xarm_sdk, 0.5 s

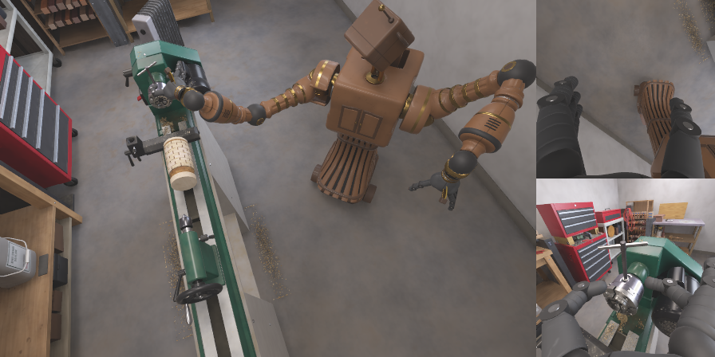R 519 -766 857, -29 -94 -17, -96 29 2, 50, tips 0 -34 130, 23 102 129, 0 33 132, -23 103 129. L 434 371 617, 0 0 -100, 0 -100 0, 126, tips 0 76 145, 23 -74 147, 0 -74 147, -23 -74 147. Camera 1146 97 1682, -42 -27 -87, -45 89 -6
right.set_servo_cartesian([519.2, -765.5, 857.4, 173.6, -80.2, -100.3])
right.set_gripper_position(334)
right.move_thumb(0.0, -34.4, 129.8)
right.move_index(23.0, 102.3, 129.1)
right.move_middle(0.0, 32.9, 131.6)
right.move_ring(-23.0, 102.9, 129.0)
left.set_servo_cartesian([434.5, 370.8, 616.8, 179.8, -0.1, 0.0])
left.set_gripper_position(850)
left.move_thumb(0.0, 75.7, 144.9)
left.move_index(23.0, -74.1, 146.5)
left.move_middle(0.0, -74.1, 146.5)
left.move_ring(-23.0, -74.1, 146.5)

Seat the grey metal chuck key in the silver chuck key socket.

right.set_servo_cartesian([529.3, -733.1, 862.5, 173.3, -80.2, -100.5])
right.set_gripper_position(335)
right.move_thumb(0.0, -34.2, 129.8)
right.move_index(23.0, 102.4, 128.9)
right.move_middle(0.0, 33.2, 131.7)
right.move_ring(-23.0, 102.4, 129.2)
